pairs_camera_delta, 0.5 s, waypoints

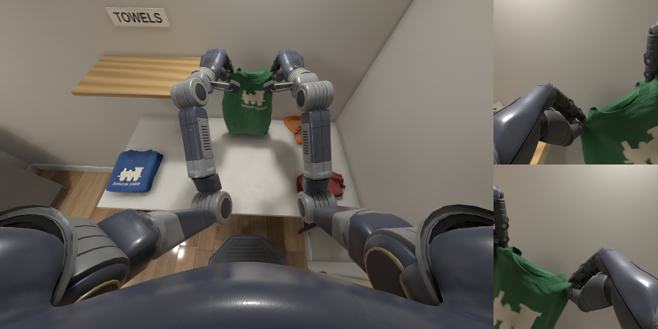R 95 -317 568, -24 -21 95, -4 -97 -22, 1, tips 17 37 124, 20 54 127, 4 51 126, -13 47 121, -28 49 109. L -62 -321 570, 27 -20 94, -6 97 23, 0, tips 17 -38 124, 24 -52 126, 4 -51 125, -12 -47 122, -27 -49 109. Base. Head 0 60. Camera 694, 0 -50 -87

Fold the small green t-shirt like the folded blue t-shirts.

R: position x=-1 y=+74 z=+15 rotation rx=-2.0 ry=+0.0 rz=+0.1 grip=-1 thumb thumb_x=+1 thumb_y=+28 thumb_z=-13 index index_x=+0 index_y=-21 index_z=-9 middle middle_x=+0 middle_y=-8 middle_z=-4 ring ring_x=+0 ring_y=+0 ring_z=+0 little little_x=+0 little_y=+0 little_z=+0 | L: position x=-2 y=+75 z=+15 rotation rx=-2.0 ry=-0.2 rz=+0.5 thumb thumb_x=+2 thumb_y=-27 thumb_z=-13 index index_x=-5 index_y=+18 index_z=-8 middle middle_x=+0 middle_y=+8 middle_z=-5 ring ring_x=+0 ring_y=-1 ring_z=+0 little little_x=+0 little_y=+0 little_z=+0 | base forward=+0 left=+0 turn_left=+0.0 | head pan=-0.1 tilt=-0.1
